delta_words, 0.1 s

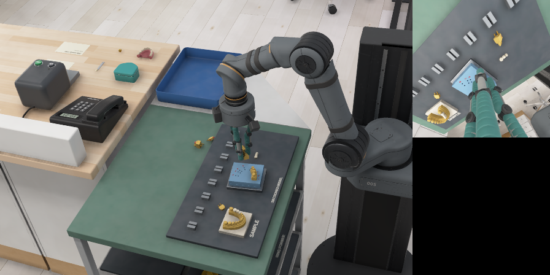R 3 1168 1239, 3 100 -3, 31 2 95, 19. Base. Camera 1255, -6 66 75, 100 9 0

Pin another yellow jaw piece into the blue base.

R right 6 down 9 near 19 tipnear 1 ccw 9 close 6 B500500500
